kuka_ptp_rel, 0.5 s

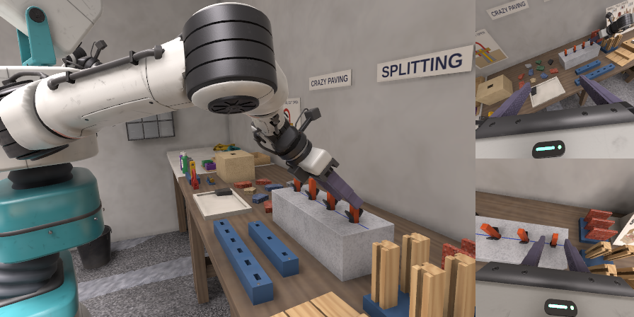R joints 107 58 -119 108 -133 59 83, 611 -346 171, 68 -19 -71, -28 -96 0, 50. L joints 30 79 33 138 -70 89 22, 348 256 433, 69 -42 -59, -55 -83 -5, 128. Torso joints 371. Base. Camera 71 -738 399, 53 83 -19, 83 -55 -7

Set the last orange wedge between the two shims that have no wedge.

R: PTP_REL {A1 9.76, A2 5.63, A3 1.04, A4 13.74, A5 5.54, A6 10.31, A7 -0.12}
L: PTP_REL {A1 -0.01, A2 0.11, A3 -0.14, A4 -0.07, A5 -0.03, A6 -0.14, A7 -0.06}
